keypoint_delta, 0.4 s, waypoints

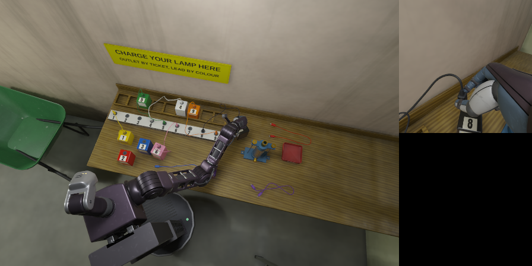R 204 1141 550, -8 78 61, 97 -9 23, 2, tips 14 29 104, 13 49 105, 5 38 53, -9 36 47, -18 35 42. Base. Camera 1387, -1 93 37, 100 1 0

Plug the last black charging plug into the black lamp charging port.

R554563496520494512513498502t503519492i504480491m500500500r500500500l501499501 B500500500
